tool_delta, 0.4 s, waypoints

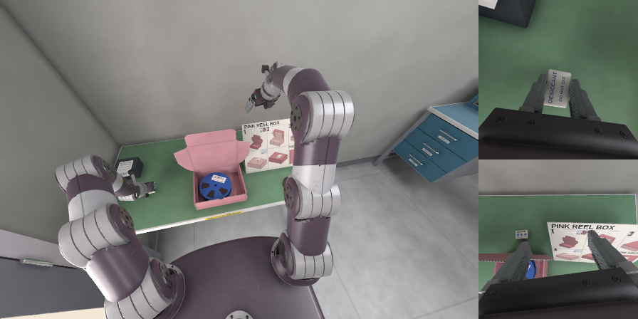R 84 396 640, -20 82 53, 92 -2 39, 94. L -483 759 442, -17 80 58, 96 0 28, 39. Base. Head -12 50. Camera 817, 0 77 64, 100 0 0

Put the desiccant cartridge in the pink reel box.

R505498501500501503500 L503500496500500500492 B500500500 E501500
